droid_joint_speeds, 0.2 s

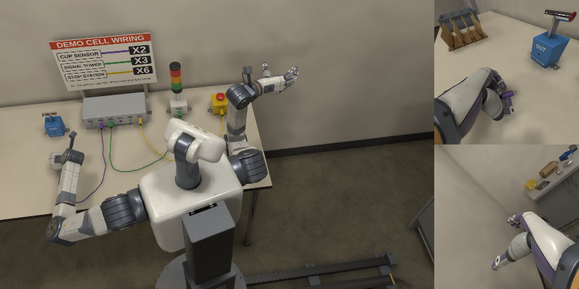R joints 44 11 9 143 -64 -100 77, 377 -483 501, 76 -64 -14, -64 -77 4, 96, tips 15 -12 123, 21 106 124, 4 106 125, -13 107 122, -28 104 102. L joints 26 40 -31 86 8 -66 102, 643 389 11, 41 -20 -89, -43 -90 0, 13, tips 17 -27 106, 18 -66 107, 6 -44 73, -10 -40 65, -21 -39 58. Torso joints 678. Base. Camera -609 195 1647, 53 -23 -81, -39 -92 1

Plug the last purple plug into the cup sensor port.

[0.00, 0.00, -0.01, 0.00, -0.01, 0.00, 0.00, 0.00, 0.000, 0.000, 0.000, 0.000, 0.000, 0.000, 0.000, 0.000, 0.000, 0.000, 0.000, 0.000, 0.000, 0.000, 0.000, -0.03, -0.06, -0.01, -0.13, -0.07, 0.13, 0.02, 0.83, 0.001, 0.014, 0.006, -0.005, -0.018, 0.004, -0.001, 0.000, 0.006, 0.000, 0.000, 0.008, -0.002, 0.001, 0.005, 0.000, 0.000, 0.000, 0.00]
